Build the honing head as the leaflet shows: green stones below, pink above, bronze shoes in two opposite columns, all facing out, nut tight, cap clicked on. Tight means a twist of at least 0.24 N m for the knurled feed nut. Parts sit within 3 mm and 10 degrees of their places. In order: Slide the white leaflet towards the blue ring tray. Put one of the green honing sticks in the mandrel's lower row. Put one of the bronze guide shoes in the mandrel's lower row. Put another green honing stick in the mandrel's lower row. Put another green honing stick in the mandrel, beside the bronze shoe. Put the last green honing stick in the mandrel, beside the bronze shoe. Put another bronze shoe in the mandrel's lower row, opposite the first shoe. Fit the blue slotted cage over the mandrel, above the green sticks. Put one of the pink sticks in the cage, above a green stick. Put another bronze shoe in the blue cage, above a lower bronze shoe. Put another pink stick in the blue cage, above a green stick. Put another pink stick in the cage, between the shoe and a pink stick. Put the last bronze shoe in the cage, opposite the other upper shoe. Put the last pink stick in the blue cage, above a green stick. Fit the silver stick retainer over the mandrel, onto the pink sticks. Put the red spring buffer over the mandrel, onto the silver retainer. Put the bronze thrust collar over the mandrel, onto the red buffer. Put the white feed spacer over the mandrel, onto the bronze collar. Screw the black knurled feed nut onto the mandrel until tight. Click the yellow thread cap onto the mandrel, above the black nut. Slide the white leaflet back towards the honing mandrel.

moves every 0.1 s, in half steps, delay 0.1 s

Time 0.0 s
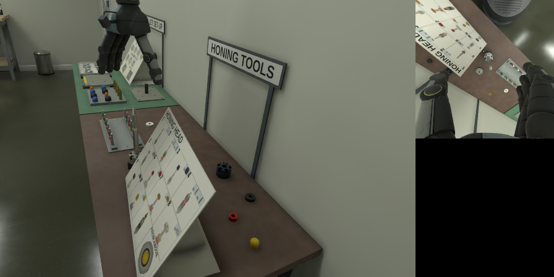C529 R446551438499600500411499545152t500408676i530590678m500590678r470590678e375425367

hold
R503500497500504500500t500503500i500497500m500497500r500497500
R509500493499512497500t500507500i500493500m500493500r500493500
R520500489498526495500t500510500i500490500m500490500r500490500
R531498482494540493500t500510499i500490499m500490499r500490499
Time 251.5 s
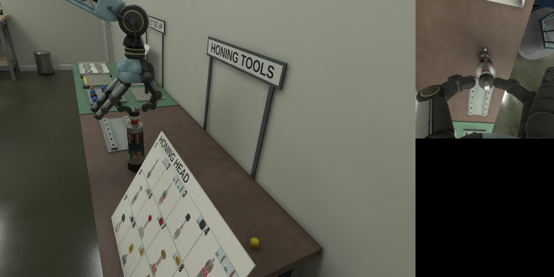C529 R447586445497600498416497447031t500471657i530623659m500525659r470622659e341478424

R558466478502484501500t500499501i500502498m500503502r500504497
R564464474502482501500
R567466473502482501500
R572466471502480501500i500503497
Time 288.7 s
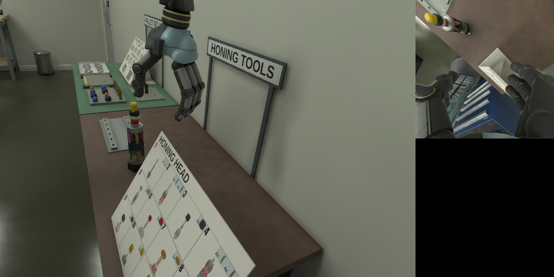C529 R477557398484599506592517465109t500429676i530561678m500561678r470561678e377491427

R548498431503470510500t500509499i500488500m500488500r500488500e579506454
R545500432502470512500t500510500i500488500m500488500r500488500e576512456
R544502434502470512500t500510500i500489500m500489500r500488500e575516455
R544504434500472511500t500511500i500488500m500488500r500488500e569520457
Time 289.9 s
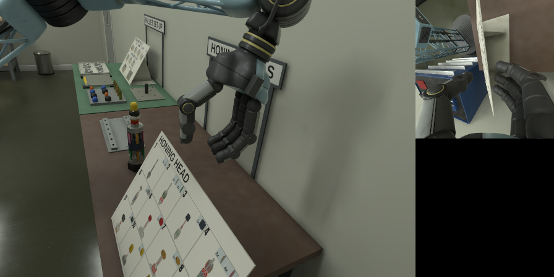C529 R503560356461591489588541526045t500462676i530531678m500531678r470531678e420502399

R518522456497480507500t500504500
R512526460496484505500t500504501i500501501m500501501
R505530465497488503500t500501500
R498528480499492502500t500507498i500496499m500496499r500496499
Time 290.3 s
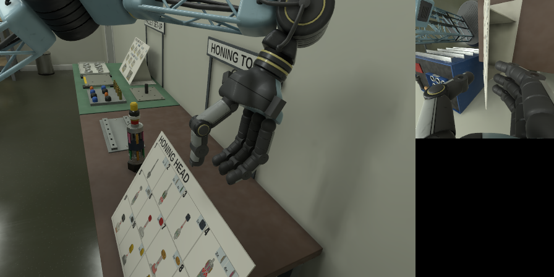C529 R507565346458589481581546537042t500465675i530530678m500530678r470530678e426507395

R495520487499496502500t500501500i500501500m500501500r500501500
R496510494
Rt500499501i500502501m500502501
hold
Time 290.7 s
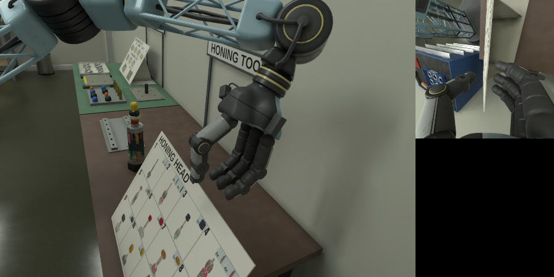C529 R507569342458588479578547540039t500467675i530530678m500530678r470529677e427508395

hold
hold
R498510499
R496520498t500501500i500497499m500497499r500499500
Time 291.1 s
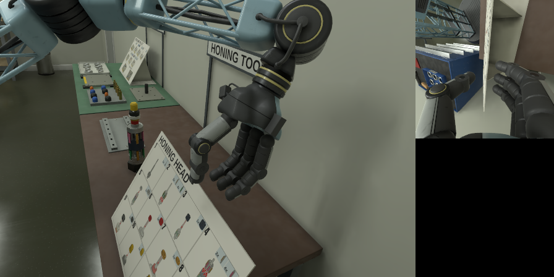C529 R507570342458588479579547540040t500467676i530531678m500531678r470530678e427508396

R493530497498498499500t500504500i500494499m500494499r500496500
R489534495i500494500m500494500
R486532497t500504500r500496500e495506517
R488530493t500504500i500496500m500496500r500496500e496508516
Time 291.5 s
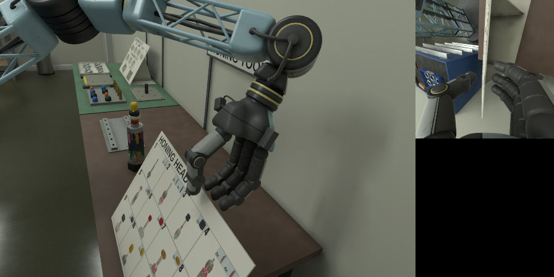C529 R505576342458588478578547540032t500470676i530526678m500525678r470527678e426509398

R490526494t500504500i500495500m500495500r500496500
R489520495t500504500i500495500m500495500r500496500
Rt500504500i500495500m500495500r500496500
R498502499t500504500i500495500m500495500r500496500
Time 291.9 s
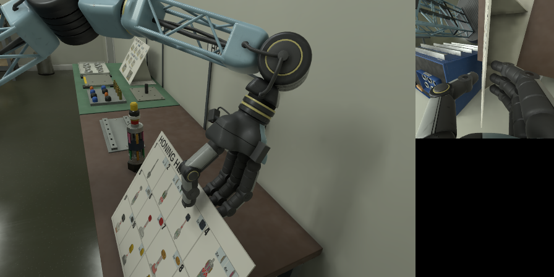C529 R503581341458588478578547540023t500474675i530521678m500520678r470523678e425510400

Rt500504501i500495500m500495500r500496501
Rt500504500i500495500m500495500r500496500
Rt500504500i500495500m500495500r500496500
Rt500505500i500495500m500495500r500495500
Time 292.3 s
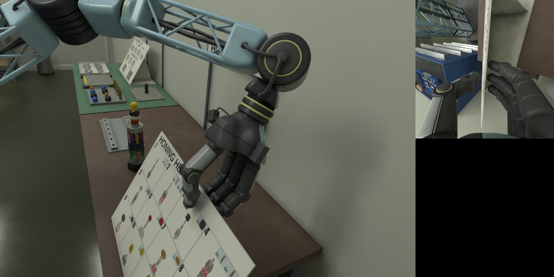C529 R503581340458588478578547540013t500478676i530515678m500515678r470518678e425510400

Rt500505500i500495500m500495500r500495500
Rt500505500i500495500m500495500r500495500
Rt500505500i500495500m500495500r500495500
Rt500505500r500495500
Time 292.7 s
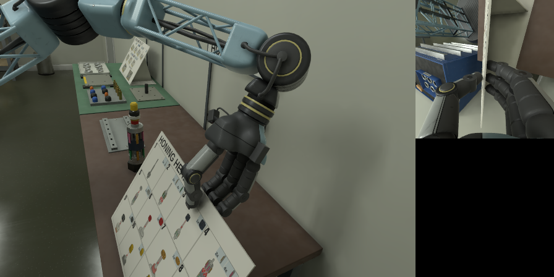C529 R503581340458588478578547540002t500484676i530510679m500510678r470513678e425510400

Rt500501500i500499499m500499499r500495500
Rt500503499i500497499m500497499r500499500
Rt500508496i500494497m500494497r500498498
Rt500513494i500491496m500492496r500496497
Rt500514493i500491496m500491496r500495497
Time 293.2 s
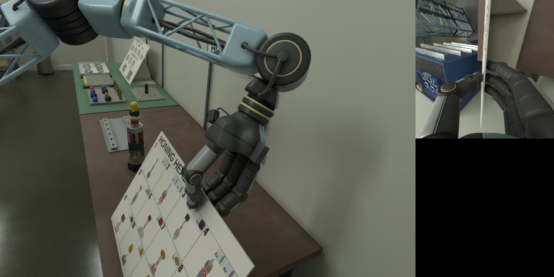C529 R503582340458588478579547540000t500486676i530508678m500508678r470509677e425510400

Rt500513494
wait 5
R499494508
R496494516500502500500
R495494522
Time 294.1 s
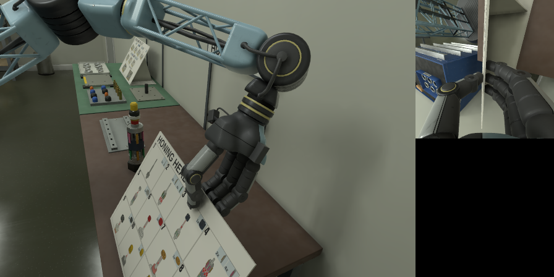C529 R503581341458588478579547540000t500487675i530508678m500508678r470508677e425510401

R494496526500504500500
R494498530
R493496534502504501500
R490496539502504501500
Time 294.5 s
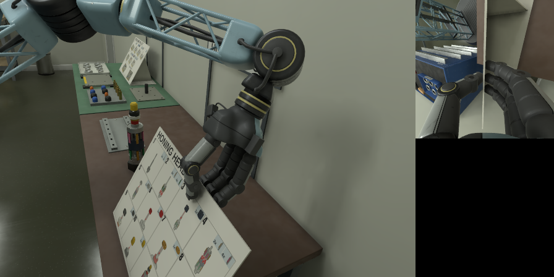C529 R502581346458588479580547539000t500487675i530507678m500508678r470509677e423509403

R490498541500506500500e487504521
R489500547500506500500e488506523
R490500550501506503500
R489498549501506503500
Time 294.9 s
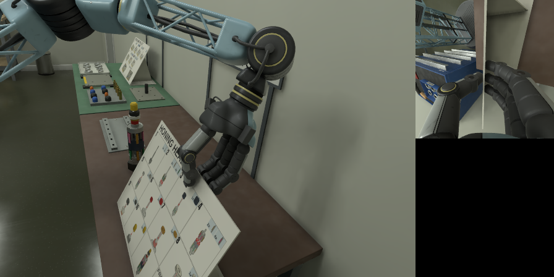C529 R500581356458589480581547536000t500487675i530507678m500508678r470509677e420509407

R489498549502506501500
R489498547500506500500
R490498541500504500500
R490500539502504501500
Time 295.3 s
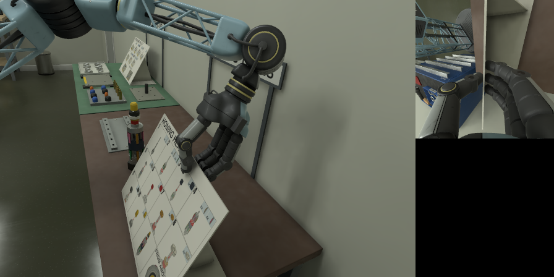C529 R497580366457588482582547532000t500487675i530507678m500508678r470509677e417508411

R493500534502504501500e491506516
R496502526500504500500e492506514
R495504522e494502510
R495502511502502501500
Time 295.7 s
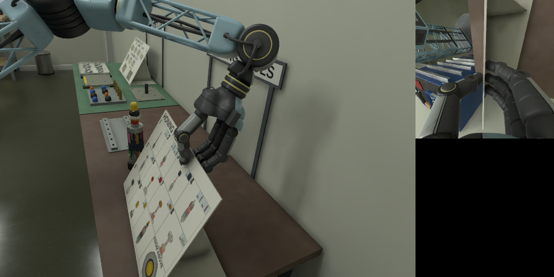C529 R496581374456588483583547530000t500487675i530507678m500508678r470509677e414509414

hold
hold
hold
R500498500500500500500t500510496i500494498m500493498r500497499
Rt500503499i500498499m500498499r500499500
